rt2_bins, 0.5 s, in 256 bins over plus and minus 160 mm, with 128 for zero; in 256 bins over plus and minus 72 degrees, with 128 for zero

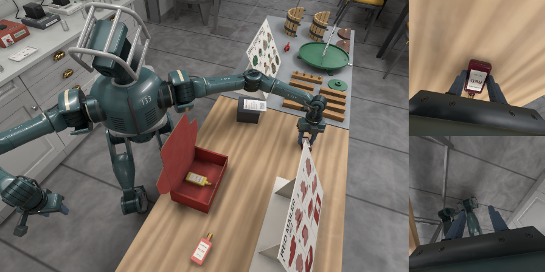R 395 -318 902, -18 2 -98, -19 -98 1, 50. L 317 738 800, 17 -6 -98, 37 93 1, 45. Base. Camera 889 43 1706, -62 21 -75, 31 95 0

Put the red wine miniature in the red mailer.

0 128 128 128 128 128 128 139 128 115 191 128 128 127 173 128 128 128
